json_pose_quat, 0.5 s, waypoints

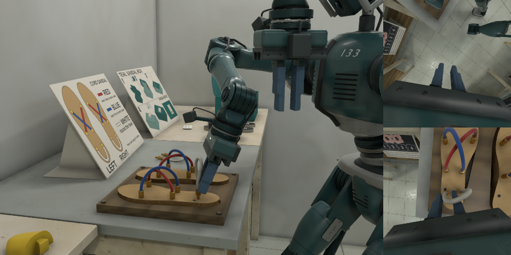R 499 77 64, 36 -8 -93, -21 -98 1, 23. L 416 278 275, -1 1 -100, -99 11 1, 18. Base. Camera 757 845 375, -28 -93 -21, -96 29 0
{"right": {"position": [0.499, 0.077, 0.064], "rotation": [0.023, 0.976, -0.104, 0.188], "gripper": 0.023}, "left": {"position": [0.416, 0.278, 0.275], "rotation": [0.002, -0.669, 0.743, 0.007], "gripper": 0.018}, "base": [0.000, 0.000, 0.000]}

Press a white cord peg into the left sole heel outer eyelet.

{"right": {"position": [0.508, 0.075, 0.060], "rotation": [0.024, 0.976, -0.107, 0.186], "gripper": 0.000}}
